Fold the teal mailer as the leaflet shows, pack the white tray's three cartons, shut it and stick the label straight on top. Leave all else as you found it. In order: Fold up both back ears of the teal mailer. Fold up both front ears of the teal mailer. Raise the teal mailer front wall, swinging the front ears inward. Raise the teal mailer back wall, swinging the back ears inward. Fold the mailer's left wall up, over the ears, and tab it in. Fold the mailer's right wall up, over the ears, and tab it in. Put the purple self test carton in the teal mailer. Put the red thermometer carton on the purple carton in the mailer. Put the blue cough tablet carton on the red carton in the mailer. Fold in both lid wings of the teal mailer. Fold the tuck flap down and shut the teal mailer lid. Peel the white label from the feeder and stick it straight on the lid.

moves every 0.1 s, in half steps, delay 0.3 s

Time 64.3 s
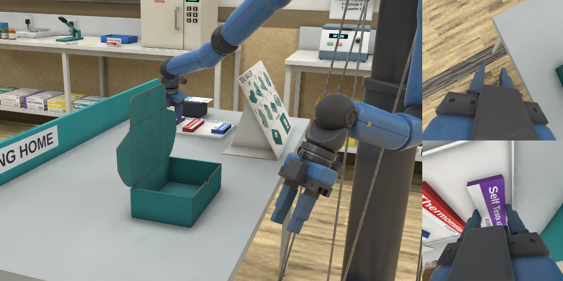C518 R463634719501596529407491535057e513544650 L537609451462589475445500583034e622575512

R500498502
R500490502e500490500 L500490500e500492500
R500476500e500476500 L500476500e500476500
R500460500e502466498 L500462500e500464500
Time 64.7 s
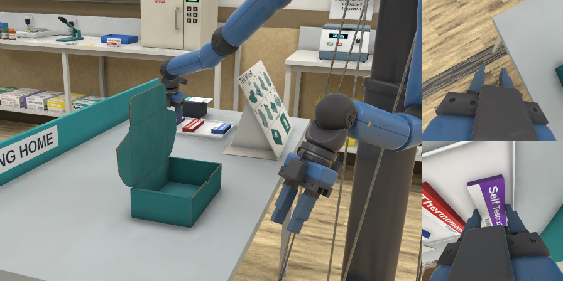C518 R464634718501596529407491535057e514544649 L537609451462589475445500583034e622575512

R500450500e505470493 L502452500e498460498
R502450498e507472493 L502452500e498462498
R502456498e504466496 L500456500e498460498
R500462500e500458502 L500462500e500460500
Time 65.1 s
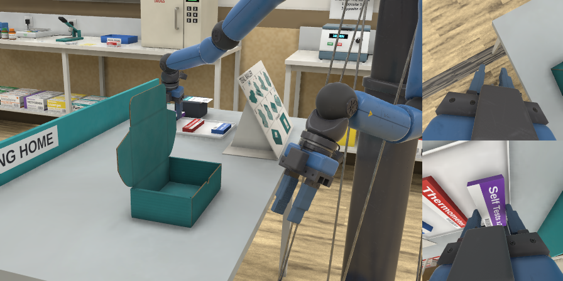C518 R463627719501596529407491535057e514540649 L537603451462589475445500583034e622570512

R500464500e498458502 L500464500e500460500
R500462500e500460500 L500462500e500460500
R500462500e500460500 L500462500e500460500
R500468500e496454504 L500470500e502460502
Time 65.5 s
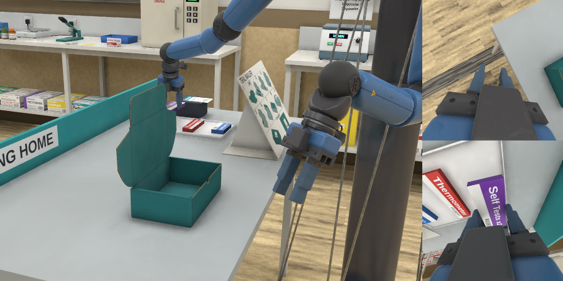C518 R464618719501596529407491535057e515532649 L537593451462589475445500583034e622561512

R500482500e495462507 L502484500e502472502
Re496484504
R500500500 L500500500
hold
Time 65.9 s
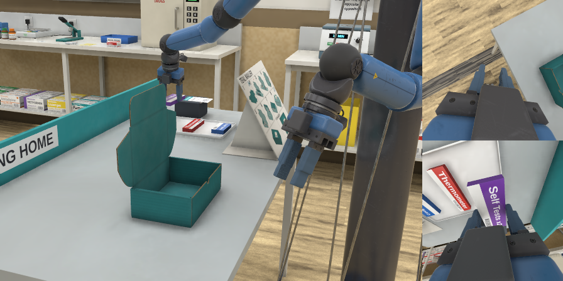C518 R464610719501596529407491535057e514523649 L537586451462589475445500583034e622553512

hold
R501490478
R505482453
R510478430498500498500
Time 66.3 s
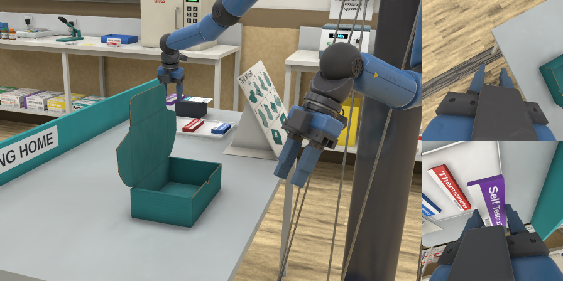C518 R464610719501596529407491535057e514521649 L537586451462589475445500583034e622551512

R510470414498500496500
R511466402498500496500
R513466390498498496500
R516466381498498496500
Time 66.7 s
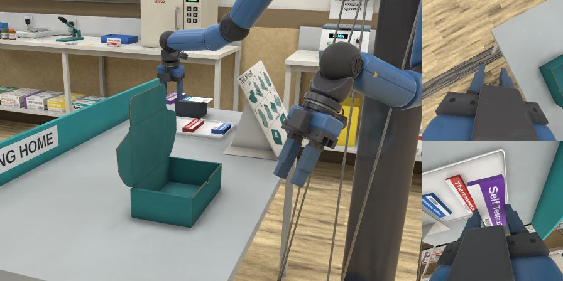C518 R465606707502596528407492535057e520532640 L537586451462589474445500583034e622551512

R522470381498500496500
R526474380
R532478379498498498500
R536484381
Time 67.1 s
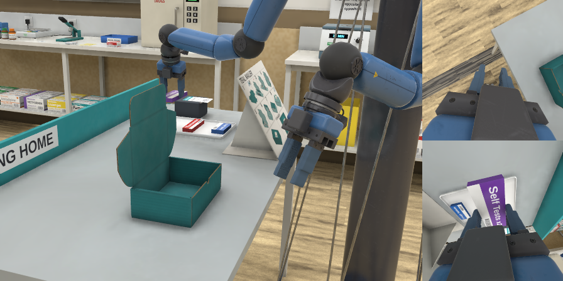C518 R468599683504596527406494534057e530543623 L537586451462589474445500583034e622551512

R541490382498500500500
R543494382498500502500
R545496384
R545500384498500502500
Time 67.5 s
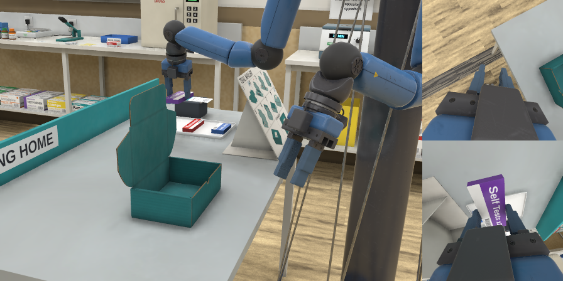C518 R475594656504596527406495534057e543549610 L537586451462589474445500583034e622551512

R545502382498498504500
R545504382
R541504382498500502500
R536508381498500502500
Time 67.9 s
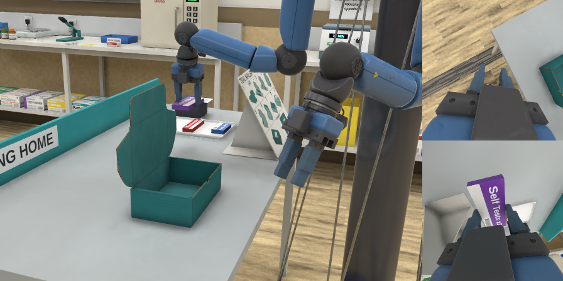C518 R485594631502596527406492533057e559551601 L537586451462589475445500583034e622551512

R530512378498498502500
R522514377498498502500
R514516378
R504520377500500500500
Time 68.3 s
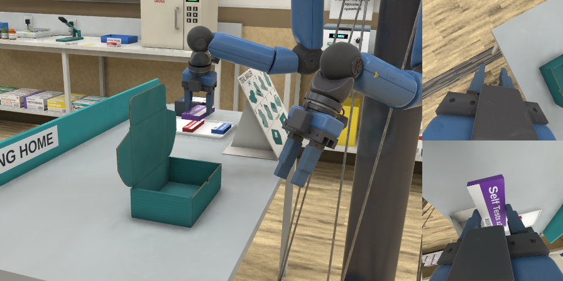C518 R494595605499596527406490532057e571551602 L537586451462589475445500583034e622551512

R491524376
R482526377
R474528378500498498500
R468528381
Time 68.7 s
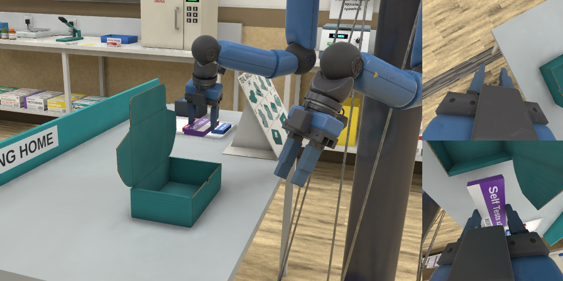C518 R496599578498596528406489532057e566551604 L537586451462589474445500583034e622551512

R462528384
R462526396500500498500
R468520419
R480512446
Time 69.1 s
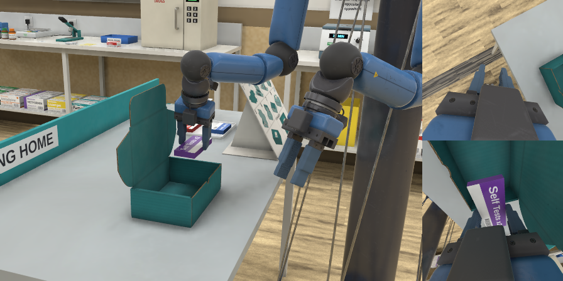C518 R490605552499596529405489531057e551550592 L537586451462589475445500583034e622551512

R489506473498498500500
R497502490
R500500498500500500500
R500498498
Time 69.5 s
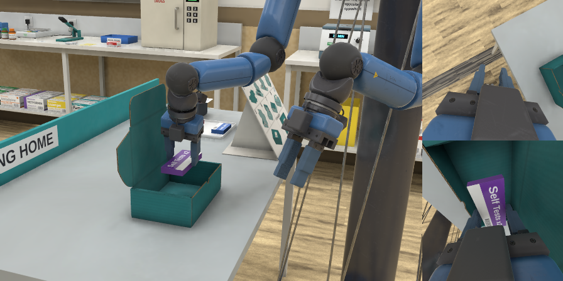C518 R484609536499596529405490531057e539546578 L537586451462589475445500583034e622551512

hold
hold
hold
R498518502497500494490
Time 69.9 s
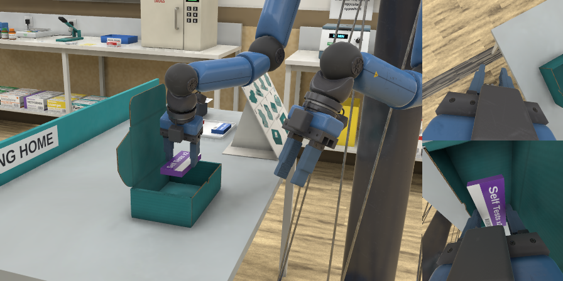C518 R484609536499596529405490530057e538545577 L537586451462589475445500583034e622551512

R496540502497500490500
R498560502
R500570500
R500568498
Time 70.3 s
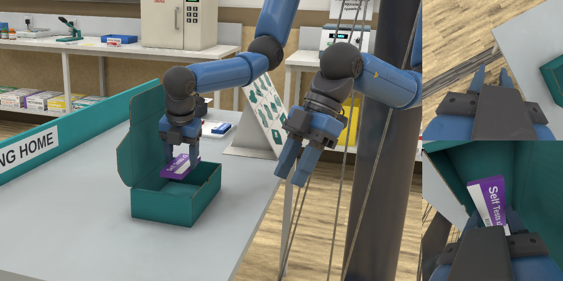C518 R483612536502596528405493530057e538545576 L537586451462589475445500583034e622551512

R500560500498500500500
R500546500
R500532500
R500516500
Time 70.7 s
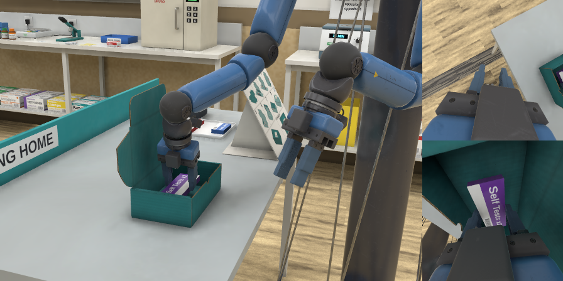C518 R483627536504596528405495530056e534543573 L537586451462589475445500583034e622551512

R502508500500500500518
hold
R500498500
hold
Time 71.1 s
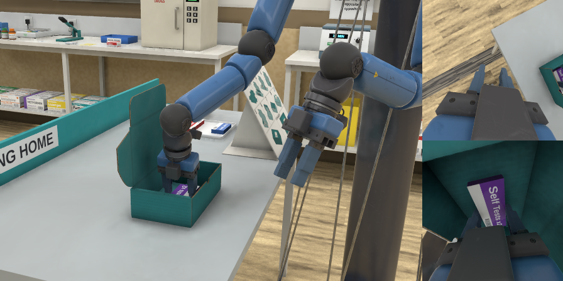C518 R483634536504596527405495530056e531541571 L537586451462589475445500583034e622551512

hold
hold
hold
R500500500
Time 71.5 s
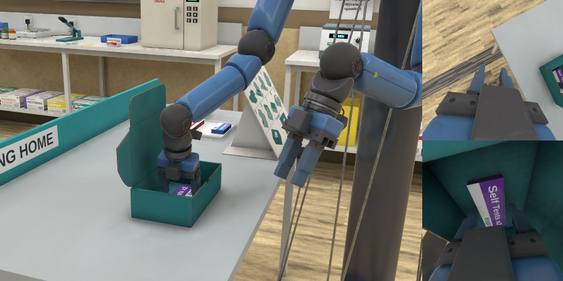C518 R483634536504596527405495530074e531541570 L537586451462589475445500583034e622551512

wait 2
R500468500
R500434500
R502412502
R505402507500500500488
R516412534
